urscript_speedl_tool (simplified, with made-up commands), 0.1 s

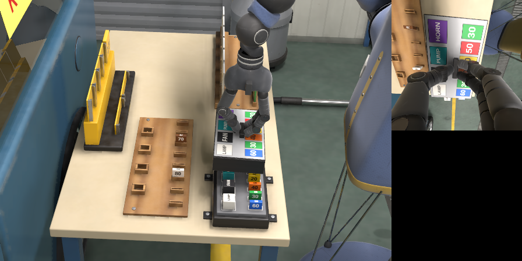R 144 917 1279, -1 100 0, 100 1 -5, 5, tips 0 -18 176, 15 10 177, -15 10 178. Camera 1067, 2 59 81, 100 -3 0

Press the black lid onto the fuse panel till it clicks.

speedl(in_tool([-0.230, 0.010, 0.011, -0.01, -0.02, -0.04]), a=5)
rq_move(255)
set_thumb([0.000, 0.000, 0.000])
set_index([0.000, 0.000, 0.000])
set_middle([0.000, 0.000, 0.000])
